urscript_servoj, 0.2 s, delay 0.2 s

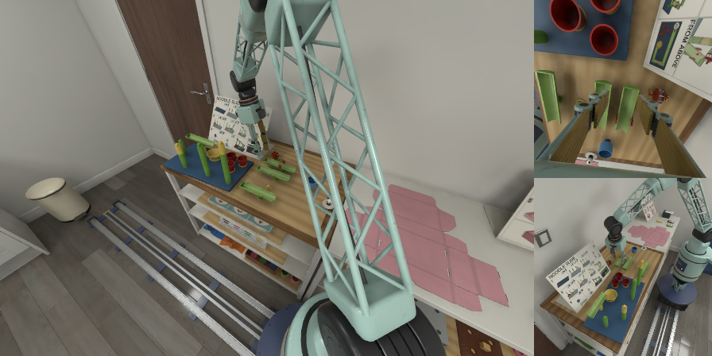R joints 0 41 89 -12 62 -36, 810 -68 131, -20 -18 -96, 67 -74 0, 61. Torso joints 31. Base. Head -20 43. Camera 58 182 666, 69 -25 -68, -34 -94 0
servoj([0.0073, 0.7080, 1.5580, -0.2106, 1.0866, -0.6250])
rq_move(166)
set_torso([0.031])
set_base([0.000, 0.000, 0.0000])
set_head([-0.3479, 0.7521])

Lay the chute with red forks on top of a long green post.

servoj([0.0641, 0.6823, 1.6528, -0.2887, 1.0689, -0.6285])
set_base([0.000, 0.000, -0.0002])
